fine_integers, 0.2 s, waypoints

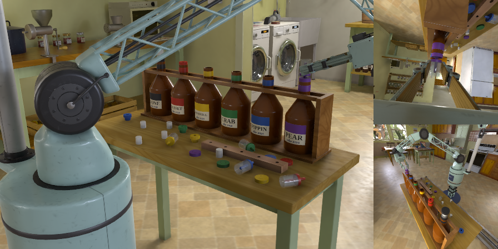R 895 -133 320, -6 93 -36, -100 -7 0, 36. Camera -403 -779 586, 68 66 -32, 69 -73 -3
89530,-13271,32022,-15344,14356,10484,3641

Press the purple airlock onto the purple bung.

89536,-13375,30822,-15368,14394,10450,2740
